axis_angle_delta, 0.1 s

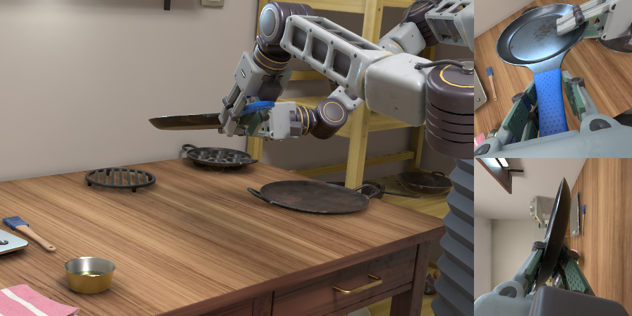R 556 -428 216, 99 14 -6, -9 25 -96, 10. L 568 -273 253, 17 -53 -83, -96 -29 -2, 39. Camera 881 1061 499, -22 -95 -23, -97 21 8

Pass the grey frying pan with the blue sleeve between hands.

right position: -0.1 0.0 0.3; rotation: 0.20 -0.97 -0.16 1.5; gripper: 0.0
left position: 0.0 0.0 0.4; rotation: -0.98 0.09 0.15 3.0; gripper: 3.0
